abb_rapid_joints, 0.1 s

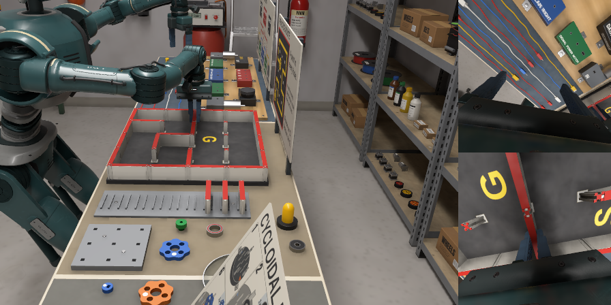R joints 83 0 -87 75 -97 91 -16, 459 75 892, 0 0 -100, -100 -1 0, 11. L joints 100 81 -81 103 -84 109 -122, 386 438 1038, 0 0 -100, 57 -82 0, 110. Torso joints 356. Base. Camera 532 -1289 1448, 3 89 -45, 100 -2 3
T_ROB_R: MoveAbsJ [83.3,0.0,-86.8,74.6,-97.5,91.1,-16.1], vmax, fine, tool0;
T_ROB_R: g_MoveTo 11.0;
T_ROB_L: MoveAbsJ [100.4,80.5,-80.6,102.7,-83.8,108.9,-121.6], vmax, fine, tool0;
T_ROB_L: g_MoveTo 110.0;
Set_torso [356.2];
Set_base [0.0,0.0,0.0];

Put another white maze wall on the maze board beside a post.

T_ROB_R: MoveAbsJ [83.2,0.0,-86.9,74.6,-97.5,91.0,-16.1], vmax, fine, tool0;
T_ROB_R: g_MoveTo 29.0;
